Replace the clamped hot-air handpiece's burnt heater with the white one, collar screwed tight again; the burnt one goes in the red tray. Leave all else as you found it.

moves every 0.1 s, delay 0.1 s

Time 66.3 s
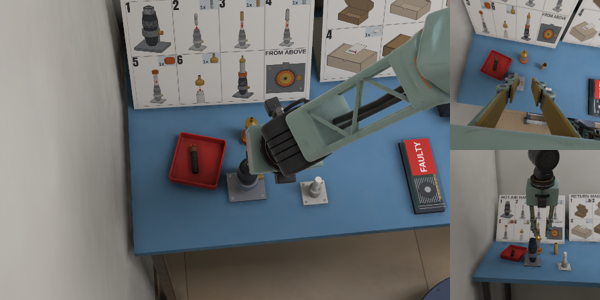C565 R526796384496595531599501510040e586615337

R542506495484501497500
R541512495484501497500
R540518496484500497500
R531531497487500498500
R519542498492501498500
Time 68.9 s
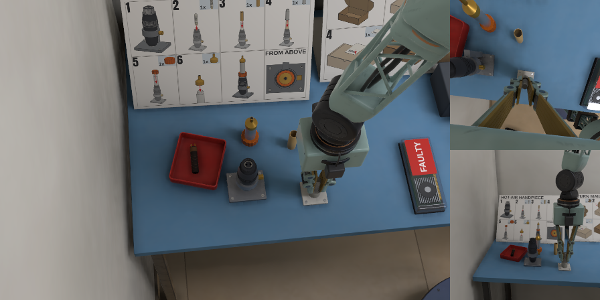C565 R552823381500600500600500509015e584626363

R500471500
R499460500
R497452500
R492450501
R481453503
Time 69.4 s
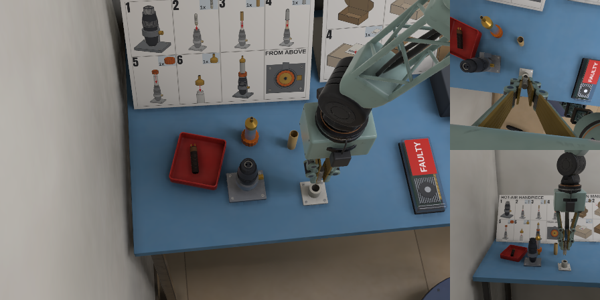C565 R551806381499600500600501509015e595614356

R470459504
R458472505
R451484506
R448493507
R451496506
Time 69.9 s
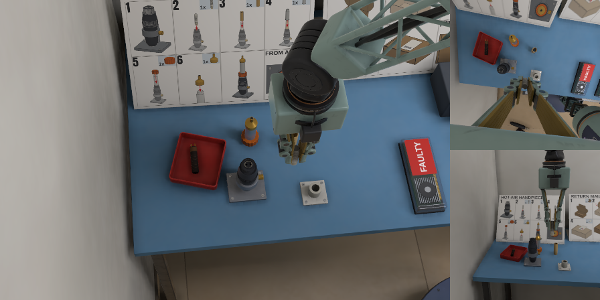C565 R533786384501600500600499509015e598610350

R460502505
R470508504
R483512502
R494513500
R499508500
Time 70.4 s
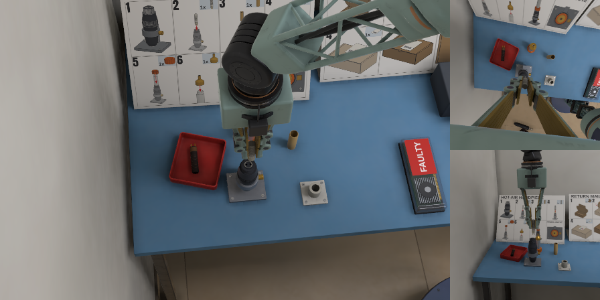C565 R514788386502600499600498509015e587618352

R500502500
hold
hold
R500503499
R499505497
